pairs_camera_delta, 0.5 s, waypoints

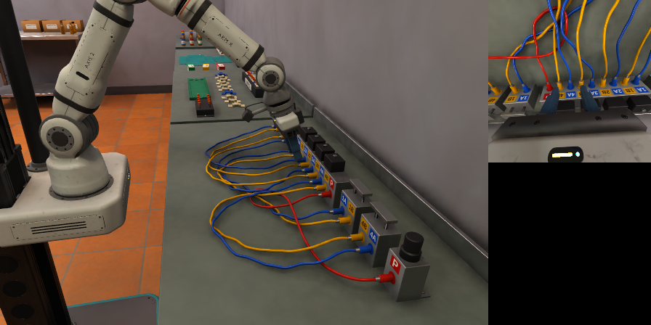R 137 -29 962, 33 83 46, -17 -43 89, 41. Base. Camera 1377, 1 -90 -44

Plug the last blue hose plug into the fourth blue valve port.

position x=-66 y=-52 z=-37 rotation rx=+0.0 ry=-0.1 rz=+0.4 grip=+30 | base forward=+0 left=+0 turn_left=+0.0
